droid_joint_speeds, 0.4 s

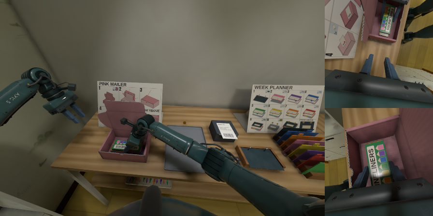R joints 47 -2 -59 68 -127 67 -28, 485 151 48, 9 54 -84, 99 -16 0, 56. L joints 69 49 -52 65 -91 103 -86, 536 356 208, -5 -34 -94, -99 16 0, 32. Torso joints 430. Base. Head -4 38. Camera 116 -6 571, 79 -6 -61, -7 -100 0

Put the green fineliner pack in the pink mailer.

[-0.01, 0.00, -0.01, -0.03, 0.00, -0.02, -0.01, 0.36, 0.00, 0.00, 0.00, 0.00, 0.00, 0.00, 0.00, 0.71, 0.000, 0.000, 0.000, 0.000, 0.00, 0.00]
